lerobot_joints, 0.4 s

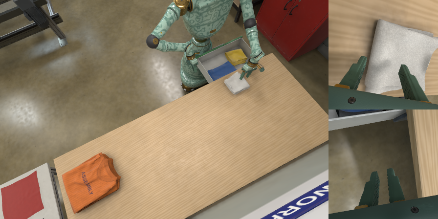R joints 78 67 -123 135 35 -68 23, 342 -265 856, 45 7 -89, 89 0 45, 16. L joints 49 0 -33 61 62 -98 60, 585 39 861, 18 -28 -94, 0 -96 29, 58. Torso joints 368. Base. Camera 1049 -750 2189, -36 8 -93, 43 90 -9
{"right_j1.pos": 77.9, "right_j2.pos": 67.4, "right_j3.pos": -122.8, "right_j4.pos": 134.8, "right_j5.pos": 35.0, "right_j6.pos": -68.1, "right_j7.pos": 23.3, "right_grip.pos": 14, "left_j1.pos": 49.4, "left_j2.pos": 0.2, "left_j3.pos": -33.0, "left_j4.pos": 60.7, "left_j5.pos": 61.8, "left_j6.pos": -97.9, "left_j7.pos": 59.8, "left_grip.pos": 53, "t1.pos": 368.5, "forward.pos": 0.0, "left.pos": 0.0, "turn_left.pos": 0.0}

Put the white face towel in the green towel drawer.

{"right_j1.pos": 77.9, "right_j2.pos": 67.4, "right_j3.pos": -122.8, "right_j4.pos": 134.8, "right_j5.pos": 35.0, "right_j6.pos": -68.1, "right_j7.pos": 23.3, "right_grip.pos": 14, "left_j1.pos": 49.0, "left_j2.pos": -0.9, "left_j3.pos": -34.2, "left_j4.pos": 55.0, "left_j5.pos": 58.6, "left_j6.pos": -90.5, "left_j7.pos": 55.2, "left_grip.pos": 53, "t1.pos": 368.5, "forward.pos": 0.0, "left.pos": 0.1, "turn_left.pos": 0.0}
